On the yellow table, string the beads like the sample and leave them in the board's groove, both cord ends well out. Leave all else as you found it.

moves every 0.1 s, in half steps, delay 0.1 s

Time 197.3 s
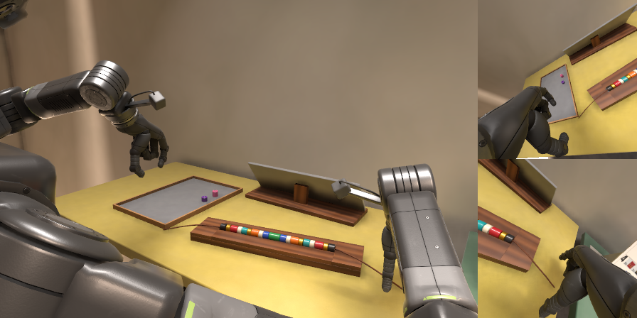C516 R572591392500600501557500582071t515488623i515604624m506543574r490540565l479539559e541568299 L449558438500600500465500406039t515490616i515416617m506457574r490460566l479460559e369526444

R476422471
R472416466
R473416464
R472416466
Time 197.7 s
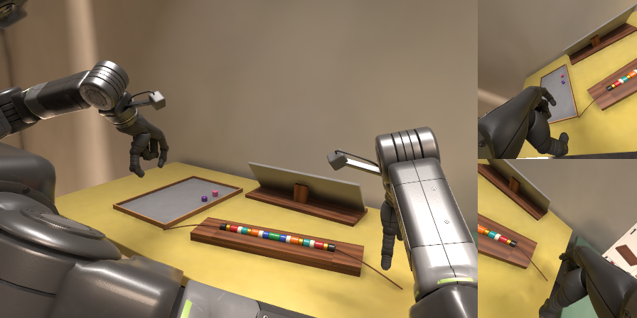C516 R568578387500600501557499582071t515488623i515604624m506543574r490540566l478539560e543563296 L449558438500600500465500406039t515490616i515416617m506457574r490460566l479460559e369526444

R474420467
R476430471
R482444477
R487468487
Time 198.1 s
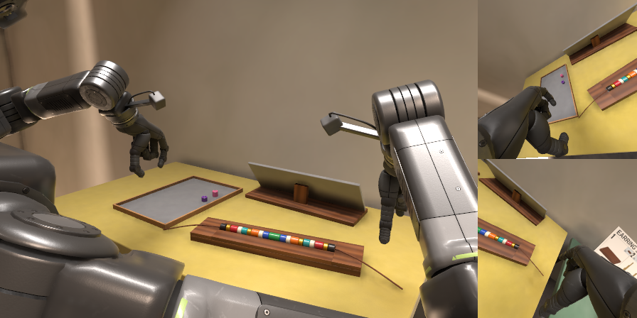C516 R563561380500600501557499582071t515488623i515604624m506543574r490540566l478539560e545557295 L449558438500600500465500406039t515490616i515416617m506457574r490460566l479460559e369526444

hold
hold
R498498499
hold
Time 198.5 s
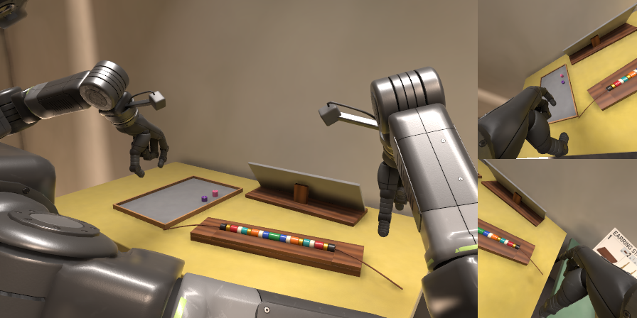C516 R562559379500600501557500582071t515488623i515604624m506543574r490540566l478539560e545556295 L449558438500600500465500406039t515490616i515416617m506457574r490460566l479460559e369526444

R498496499
hold
hold
hold
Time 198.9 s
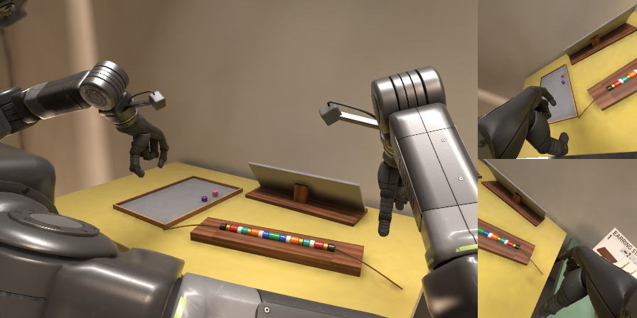C516 R562559379500600501557500582071t515488623i515604624m506543574r490540566l478539560e545556295 L449558438500600500465500406039t515490616i515416617m506457574r490460566l479460559e369526444

hold
hold
hold
hold
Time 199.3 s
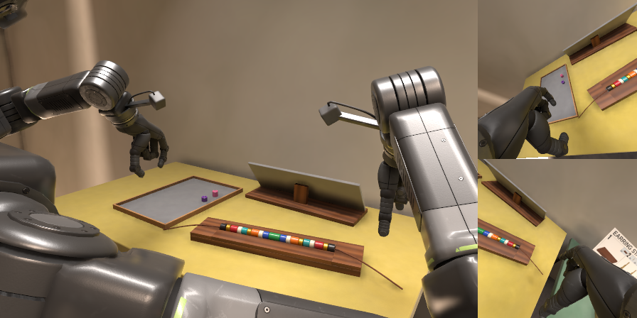C516 R562559379500600500557500582071t515488623i515604624m506543574r490540566l478539560e545556295 L449558438500600500465500406039t515490616i515416617m506457574r490460566l479460559e369526444

done
